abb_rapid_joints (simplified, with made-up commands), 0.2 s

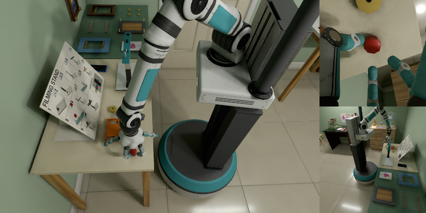R joints -45 47 109 0 24 -64, 407 342 814, 0 0 -100, -33 94 0, 53, tips 0 -34 146, 112 -37 130, 20 28 146, -20 27 146, -112 -36 129. Torso joints 739. Base. Camera 281 753 1647, 3 -62 -78, -99 -11 5
MoveAbsJ [-44.6,46.8,109.1,-0.3,24.0,-64.3], v10, fine, tool0;
g_MoveTo 52.8;
Set_thumb [0.0,-34.5,146.4];
Set_index [112.5,-36.6,129.5];
Set_middle [20.5,28.2,146.2];
Set_ring [-20.1,27.3,146.5];
Set_little [-112.5,-36.5,128.9];
Set_torso [739.0];
Set_base [0.0,0.0,0.0];

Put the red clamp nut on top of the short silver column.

MoveAbsJ [-44.4,49.4,108.2,0.1,22.1,-63.9], v100, fine, tool0;
g_MoveTo 45.2;
Set_thumb [0.0,-30.5,146.4];
Set_index [112.7,-36.6,129.4];
Set_middle [18.8,26.0,146.2];
Set_ring [-17.1,23.3,146.5];
Set_little [-111.9,-36.4,129.5];
